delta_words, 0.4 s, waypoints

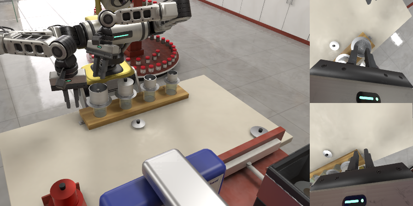R -259 556 759, 0 100 0, -96 0 -27, 17. L -190 522 906, -15 93 -32, -91 0 41, 22. Base. Camera 737, 2 58 81, 100 -4 0

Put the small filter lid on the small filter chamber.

R away 1 tipnear 1 L right 30 up 5 near 5 tipaway 4 ccw 17 tipright 1 open 15 B500500500
